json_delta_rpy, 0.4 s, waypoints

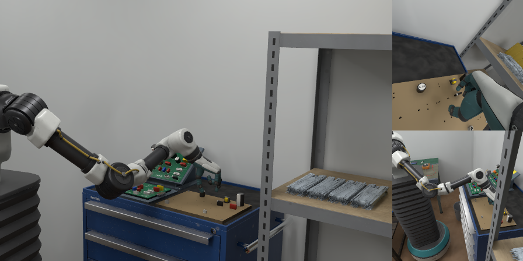R 506 -594 57, 6 0 -100, 49 -87 3, 24, tips 15 20 124, 15 74 125, 6 44 74, -9 40 65, -21 39 59. Base. Camera -1160 -1129 590, 93 33 -18, 34 -94 3

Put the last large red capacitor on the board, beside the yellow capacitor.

{"arm": {"position": {"x": -12.2, "y": -63.3, "z": -6.8}, "rotation": {"roll": 2.1, "pitch": -4.1, "yaw": -28.8}, "thumb": {"thumb_x": 0.1, "thumb_y": -0.1, "thumb_z": 0.0}, "index": {"index_x": 0.0, "index_y": 0.7, "index_z": 0.1}, "middle": {"middle_x": 0.0, "middle_y": 0.0, "middle_z": -0.7}, "ring": {"ring_x": 0.0, "ring_y": 0.1, "ring_z": 0.0}, "little": {"little_x": 0.2, "little_y": -0.2, "little_z": 0.0}}, "base": {"forward": 0.0, "left": 0.2, "turn_left": 0.0}}
